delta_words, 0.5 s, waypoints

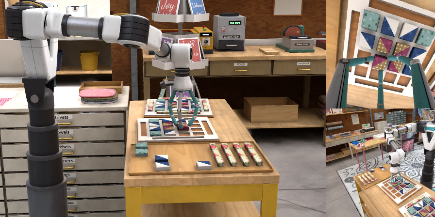R 73 568 1906, 0 100 0, 19 0 98, 49, tips 0 -30 199, 27 16 199, -27 16 199. Base. Camera 605, 0 25 97, 100 1 0

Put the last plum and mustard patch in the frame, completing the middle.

R down 6 near 1 close 14t500505499i493495499m507497499 B500500500
